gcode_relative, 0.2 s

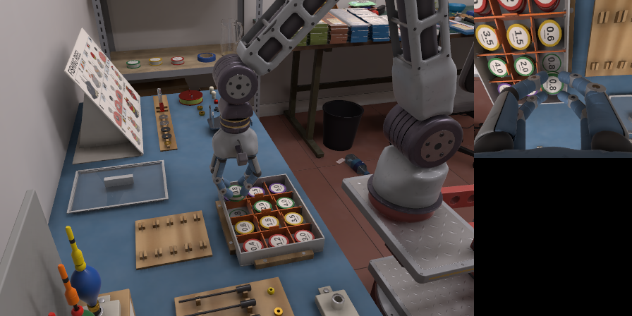R 745 -28 71, 0 -1 -100, 100 -4 0, 14, tips 19 -14 147, 18 16 147, -18 15 147, -18 -18 147. Camera 903 634 583, -20 -82 -54, -97 24 0

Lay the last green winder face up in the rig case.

G91 G1 X0.2 Y19.0 Z-0.1 A0.0 B0.2 C0.8 S0.0
